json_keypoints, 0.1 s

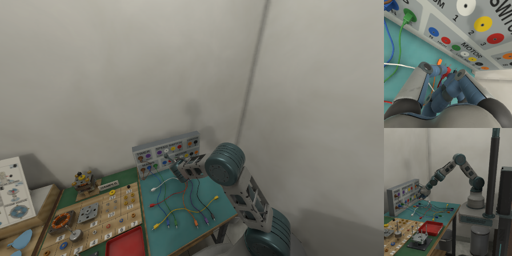R 608 -41 112, 69 -16 -71, -23 -97 0, 7, tips 0 -16 158, -23 0 94, 0 10 157, 17 0 122. Base. Camera 22 126 761, 79 -35 -51, -41 -91 0
{"arm": {"points": [526.2, -20.9, 196.7, 611.5, -27.8, 111.5, 605.4, -53.6, 111.6], "thumb": [0.0, -15.9, 157.6], "index": [-22.8, 0.0, 93.8], "middle": [0.0, 9.6, 156.9], "ring": [17.2, 0.0, 122.1]}, "base": [0.0, 0.0, 0.000]}

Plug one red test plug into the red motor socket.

{"arm": {"points": [553.9, -19.2, 192.4, 638.9, -13.4, 107.3, 638.0, -33.4, 107.3], "thumb": [0.0, -7.6, 153.3], "index": [-23.7, 0.0, 98.5], "middle": [0.0, -5.1, 148.7], "ring": [24.2, 0.0, 108.2]}}
